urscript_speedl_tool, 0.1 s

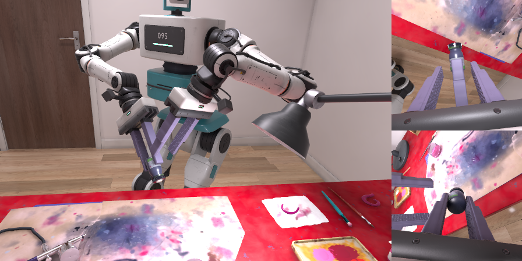R -97 352 622, 40 67 -63, -67 68 30, 32. L -65 305 614, -47 88 6, -63 -29 -72, 54. Camera 454, 2 38 93, 100 -5 0

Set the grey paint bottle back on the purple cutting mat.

speedl(in_tool([0.000, 0.000, 0.000, 0.00, 0.00, 0.00]), a=5) # right
rq_move(209) # right
speedl(in_tool([-0.009, 0.003, 0.096, 0.00, 0.00, 0.00]), a=5) # left
rq_move(147) # left
